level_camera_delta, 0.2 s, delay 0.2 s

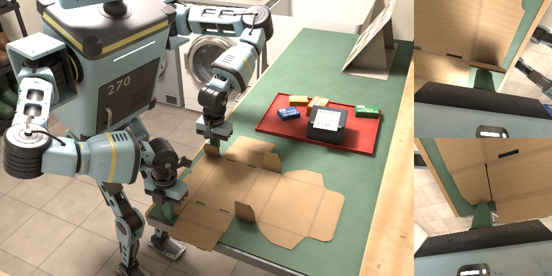R -149 824 774, -1 100 -1, 89 1 -46, 0. L -13 822 1049, 0 100 2, -90 -1 44, 0. Base. Camera 1662, -3 59 81, 100 5 0

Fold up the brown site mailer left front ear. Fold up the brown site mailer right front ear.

R506498505514500527500 L495500491498500501501 B500500500
